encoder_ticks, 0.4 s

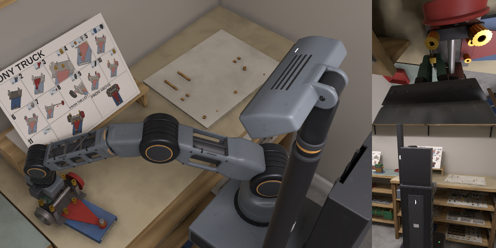R joints -38 58 55 -5 59 120, 566 378 63, 14 2 -99, -98 -17 -14, 13. Torso joints 505. Base. Camera -185 659 1186, 41 -51 -76, -78 -63 0
1617,2713,2677,1996,2721,3414,13,505,0,0,2048

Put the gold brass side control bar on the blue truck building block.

1618,2718,2679,1996,2714,3414,9,505,0,0,2048
